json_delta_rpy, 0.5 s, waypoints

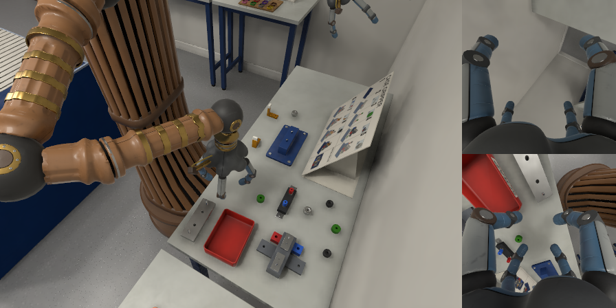R 429 -296 125, -3 2 -100, -30 95 3, 91, tips 0 -58 178, 52 0 178, 0 52 178, -51 0 177. L 612 535 358, 52 49 -70, -40 -59 -70, 195, tips 0 110 179, 110 0 179, 0 -110 179, -110 0 179. Base. Camera 654 -721 845, -27 57 -78, 90 43 0

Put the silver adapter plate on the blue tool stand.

{"right": {"position": {"x": -43.2, "y": -118.0, "z": -65.4}, "rotation": {"roll": -1.3, "pitch": -1.9, "yaw": 28.3}, "grip": 0.48, "thumb": {"thumb_x": 0.0, "thumb_y": 1.8, "thumb_z": 0.6}, "index": {"index_x": 5.1, "index_y": 0.0, "index_z": 1.2}, "middle": {"middle_x": 0.0, "middle_y": 5.0, "middle_z": 1.3}, "ring": {"ring_x": -5.6, "ring_y": 0.0, "ring_z": 1.3}}, "left": {"position": {"x": 0.2, "y": -0.5, "z": 0.1}}, "base": {"forward": 0.1, "left": 0.2, "turn_left": 0.0}}
